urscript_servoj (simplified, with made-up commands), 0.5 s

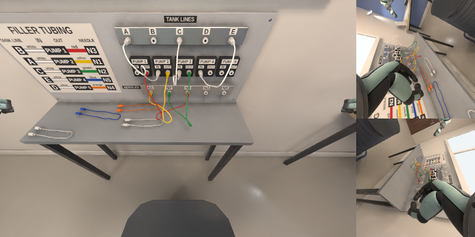R joints -3 75 53 113 150 -114 -23, 345 -441 1149, 45 -12 -88, 26 97 0, 0, tips 15 31 91, 16 48 92, 6 37 63. L joints 1 74 52 112 151 -119 -20, 344 440 1150, 45 12 -88, -25 97 0, 0, tips 15 -30 90, 16 -48 92, 6 -37 63. Torso joints 248. Base. Head 0 43. Camera 135 -2 1370, 64 0 -76, 0 -100 0
right: servoj([-0.0517, 1.3165, 0.9325, 1.9695, 2.6200, -1.9960, -0.4075])
right: rq_move(255)
right: set_thumb([0.015, 0.031, 0.091])
right: set_index([0.016, 0.048, 0.092])
right: set_middle([0.006, 0.037, 0.063])
left: servoj([0.0103, 1.2890, 0.9152, 1.9617, 2.6391, -2.0765, -0.3545])
left: rq_move(255)
left: set_thumb([0.015, -0.030, 0.090])
left: set_index([0.016, -0.048, 0.092])
left: set_middle([0.006, -0.037, 0.063])
set_torso([0.248])
set_base([0.000, 0.000, 0.0000])
set_head([0.0001, 0.7494])

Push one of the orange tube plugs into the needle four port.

right: servoj([-0.0498, 1.3172, 0.9287, 1.9684, 2.6179, -1.9946, -0.4086])
right: set_middle([0.005, 0.037, 0.062])
left: servoj([0.0777, 1.2420, 0.7961, 2.0146, 2.4456, -1.9746, -0.3246])
left: set_thumb([0.015, -0.031, 0.091])
left: set_middle([0.005, -0.036, 0.062])
set_base([0.000, 0.000, 0.0001])
